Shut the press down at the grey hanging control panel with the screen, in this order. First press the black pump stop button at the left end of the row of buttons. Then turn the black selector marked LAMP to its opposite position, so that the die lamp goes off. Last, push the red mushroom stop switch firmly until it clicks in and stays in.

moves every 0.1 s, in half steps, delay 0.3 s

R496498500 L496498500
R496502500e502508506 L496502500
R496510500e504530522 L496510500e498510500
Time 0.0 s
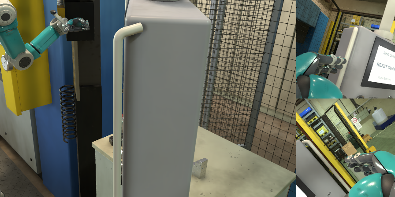C525 R407558429599493513513496401063t510492581i514569582m503570583r492570580l481569568e327587426 L435562536517508402409540487063t510508581i514431582m503430583r492430580l481431568e377595541

R496520502e506550534 L496520500e498520502
R496530502e508560538 L496530502e498532502
R496540500e506566538 L496540502e498540500
R496550500e504568540 L496548500e498544498
R496554500e502566540 L496552500e496546496
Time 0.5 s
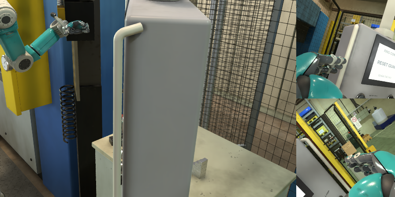C525 R407562429599494513513496401063t510492581i514569582m503570583r492570580l481569568e328596433 L435566536518508402409540487063t510508581i514431582m503430583r492430580l481431568e377599542

R496548500e504558532 L496548500e498544498
R496542500e506552524 L496542500e498542500
R496540500e506550522 L496540500e500540502
R496538500e508548518 L496538500e500540502
R496540500e506548518 L496538500e500542502
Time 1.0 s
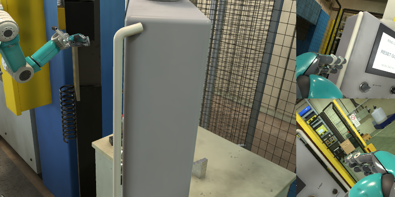C525 R407576429599494513513495401063t510492581i514569582m503570583r492570580l481569568e329612442 L435581536518508402409540487063t510508581i514431582m503430583r492430580l481431568e376611541

R496538500e508548518 L496538500e500542502
R496540500e506548518 L496540500e500542500
R496542500e506548520 L496542500e500542500
R496540500e506546518 L496540500e500542502
R496540500e508546516 L496538500e500540502
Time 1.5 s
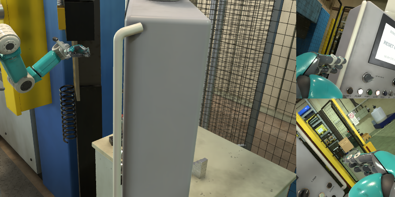C525 R407586429599494513513496401063t510492581i514569582m503570583r492570580l481569568e331625447 L435590536518508402409540487063t510508581i514431582m503430583r492430580l481431568e376622541

R496540500e508546516 L496538500e500542502
R496542500e508546518 L496542500e500542500
R496542500e506546520 L496544500e500542500
R496542500e508544520 L496542500e500542500
R496540500e510544520 L496538500e500542502
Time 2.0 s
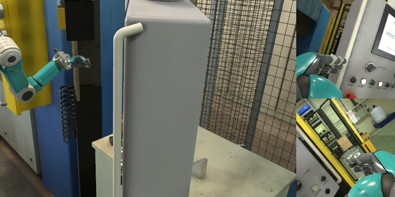C525 R407597429599494513513496401063t510492581i514569582m503570583r492570580l481569568e332638451 L435602536517508402409540487063t510508581i514431582m503430583r492430580l481431568e376633542

R496540500e510544522 L496538500e500542502
R496536500e514542522 L496536500e502540502
R496528500e520540518 L496528500e502538506
R496518500e518528518 L496518500e502526506
Re512510518
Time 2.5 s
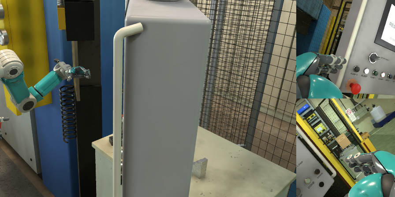C525 R407608429599494513513496401063t510492581i514569582m503570583r492570580l481569568e335649457 L435613536517508402409540487063t510508581i514431582m503430583r492430580l481431568e375644542

hold
hold
hold
hold
Lt511494501i500495498m500498500
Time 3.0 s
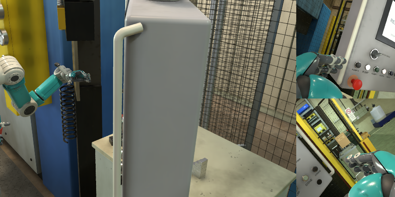C525 R407611429599493513513496401063t510492581i514569582m503570583r492570580l481569568e337653460 L435615536517508402409540487063t510508581i514431582m503430583r492430580l481431568e375647542

Lt531475498i502487493m500489498r500495498l499499499
Lt539455486i503481488m500480494r499487494l497496497
Lt526442473i503479483m500475487r498483491l495492493
Lt501447470m500483490r497482488l494489491
Lt488466479i501492492m500491493r498490493l495490491
Lt487483490i501498498m500496496r499495496l497496496
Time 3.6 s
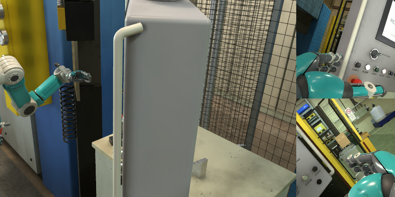C525 R407611429599494513513496401063t510492581i514569582m503570583r492570580l481569568e337653460 L435615536517508402409540487051t546477576i516417575m503415579r491421577l480430567e376647542

Lt493495499i501500500m500503502l499499498
Lt495503506i501507506m500530514r500513509l500506505
Lt492509510i502511509m501563502r503549509l504530511
Lt486513510i502515510m501565471r504566484l509550495
Lt487511507i501511507m501541462r504551462l510546473
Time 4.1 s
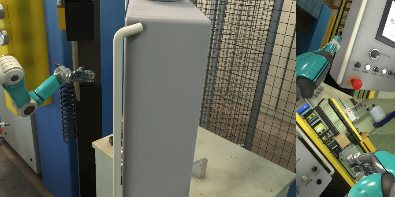C525 R407611429599494513513496401063t510492581i514569582m503570583r492570580l481569568e337653460 L435615536517508402409540487018t539433551i518407567m502404572r489408568l475421559e375647542

Lt490507503i500507504r502520463l511523466
Lt496503500i499505503l505504481
Lt498502500i500504502m500500496l499500493
L498500498t500501500i500503501m500499496r500500498l500499497
L506500486506500498500
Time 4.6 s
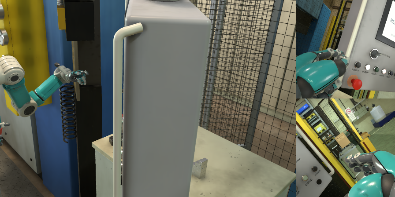C525 R407611429599494513513496401063t510492581i514569582m503570583r492570580l481569568e337653460 L435615536517508402409540487000t522447563i519424578m504474546r494476542l486476540e375647542

L518500470512498498500
L533502450522496496500
L541506436530494494500
L543506434534490492500
L541504440534488492500
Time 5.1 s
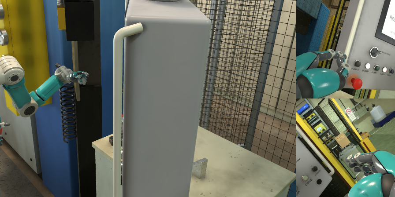C525 R407611429599494513513496401063t510492581i514569582m503570583r492570580l481569568e337653460 L439616530519517403410542490000t522448562i519428580m504473542r494475539l486475536e378648542

L535504446534486490500
L529506452532484490500
L524504458532482490500
L524504462532482488500
L522504466530480488500
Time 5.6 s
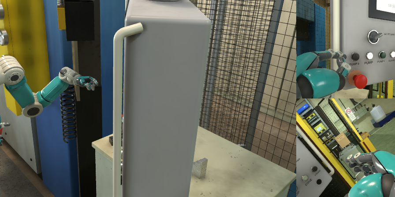C525 R407611429599494513513496401063t510492581i514569582m503570583r492570580l481569568e337653460 L450618516530541414414550494000t522448562i519428580m504473542r494475539l486475536e384647542

L518504468530480490500
L516504472530478490500
L514504474530478488500
L512502478528478488500
L510502480528476490500
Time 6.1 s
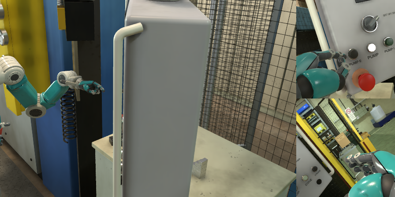C525 R407611429599494513513496401063t510492581i514569582m503570583r492570580l481569568e337653460 L457620507548560435419559495000t522448562i519428580m504473542r494475539l486475536e390648539

L510504482528476490500
L508504482528476490500
L508504484528476490500
L508504486528476490500
L506504488528476492500
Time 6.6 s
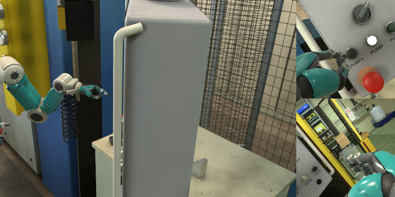C525 R407611429599494513513496401063t510492581i514569582m503570583r492570580l481569568e337653460 L462622502564568464426568496000t522448562i519428580m504473542r494475539l486475536e394649532

L504504488524478492500
L502502492518482494500
L500500496514488496500
L498500498508494498500
hold
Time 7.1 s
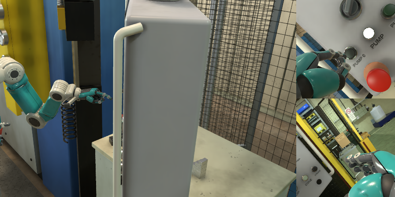C525 R407611429599494513513496401063t510492581i514569582m503570583r492570580l481569568e337653460 L465623499574567495432574498000t522448562i519428580m504473542r494475539l486475536e397651524

hold
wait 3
L494496500
hold
hold
hold
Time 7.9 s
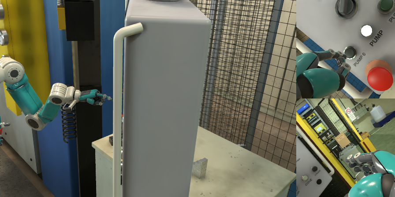C525 R407611429599494513513496401063t510492581i514569582m503570583r492570580l481569568e337653460 L465623499574567502433574499000t522448562i519428580m504473542r494475539l486475536e397651523

L510498502
L526500502
L534500502
L534498502
L528498502
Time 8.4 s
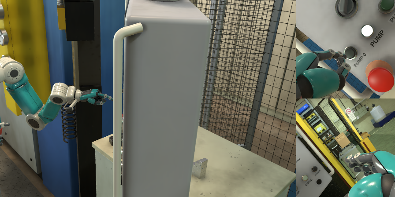C525 R407611429599494513513496401063t510492581i514569582m503570583r492570580l481569568e337653460 L468623499574567502433574499000t522448562i519428580m504473542r494475539l486475536e399650522

L520498502
L516498500
L514498500
L508498500
L500500500
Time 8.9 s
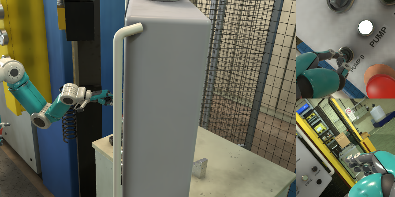C525 R407611429599494513513496401063t510492581i514569582m503570583r492570580l481569568e337653460 L475623499574567502433574499000t522448562i519428580m504473542r494475539l486475536e403648522

L484502500
L464502500i501497499
L438498495
L422492481504500498500
L443480449516504494500
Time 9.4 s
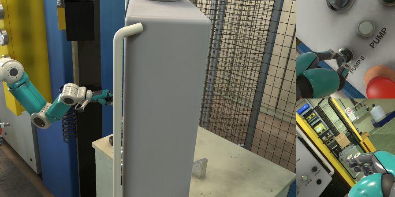C525 R407611429599494513513496401063t510492581i514569582m503570583r492570580l481569568e337653460 L473623499575567502433575499000t522448562i519428580m504473542r494475539l486475536e402649522

L477472418528508490500
L499468400534510488500i500501500
L507466394534512488500e549472441
L507464394534512488500e545466438
L505464396534512486500e537462434
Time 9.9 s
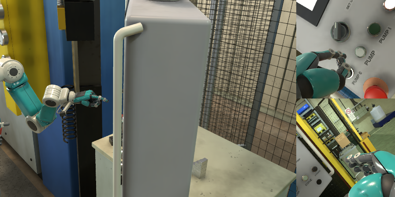C525 R407611429599493513513496401063t510492581i514569582m503570583r492570580l481569568e337653460 L463618483579561509438577515000t522448562i519427580m504473542r494475539l486475536e402649513

L503464394534512486500e531458432
L503466394536512488500
L503466396534512488500
L503468404530512488500e525442448
L503476426524510492500e522446462
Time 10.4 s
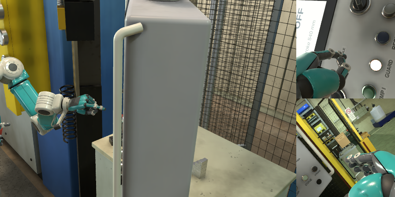C525 R407611429599494513513496401063t510492581i514569582m503570583r492570580l481569568e337653460 L466609455586547519449573545000t522448562i519428580m504473542r494475539l486475536e411639496

L503484452516506494500e516458474
L500490476508504496500
L498496494
hold
hold
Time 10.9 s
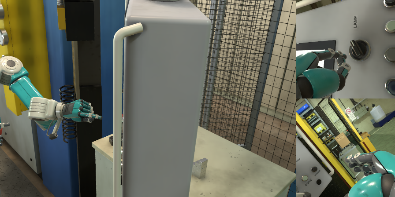C525 R407611429599493513513496401063t510492581i514569582m503570583r492570580l481569568e337653460 L468603438590537522458566562000t522448562i519428580m504473542r494475539l486475536e416628487

hold
hold
hold
L498500502
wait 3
L514498504500500502500
L530498504
L536498504
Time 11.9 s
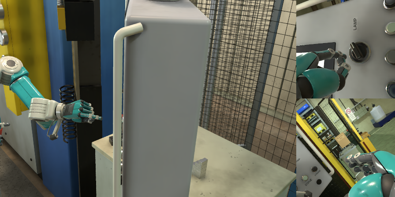C525 R407611429599493513513496401063t510492581i514569582m503570583r492570580l481569568e337653460 L468604438590537521458566562000t522448562i519428580m504473542r494475539l486475536e416628487

L534498504
L530500504
L524500502
L512506498
L502514492
